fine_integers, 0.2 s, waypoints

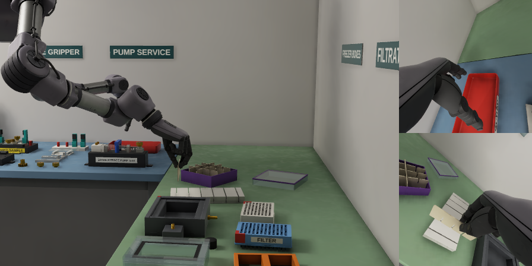R 340 -517 962, 7 -5 -100, 84 -54 9, 0, tips 15 42 124, 21 55 126, 5 55 125, -11 40 62, -27 37 56. L 586 208 956, 0 0 -100, -100 0 0, 96, tips 15 12 123, 26 -105 124, 5 -106 125, -16 -106 122, -40 -102 103. Base. Camera -433 -1781 1290, 55 82 -16, 83 -56 0
34027,-51713,96228,26923,14617,640,0,1478,4233,12437,2107,5453,12556,500,5462,12497,-1140,4027,6229,-2707,3740,5577,58630,20808,95643,22204,-22208,3,9600,1502,1198,12309,2592,-10542,12444,500,-10619,12530,-1612,-10633,12168,-3972,-10202,10319,0,0,0

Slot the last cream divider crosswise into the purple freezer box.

37647,-49799,97048,27769,12765,689,0,1673,5625,11924,2006,4640,12261,500,4931,12232,-1139,4027,5960,-2707,3740,5382,58657,20906,95666,22212,-22215,-8,9600,1500,1197,12309,2592,-10542,12444,500,-10618,12530,-1612,-10633,12168,-3972,-10202,10319,12,-25,0
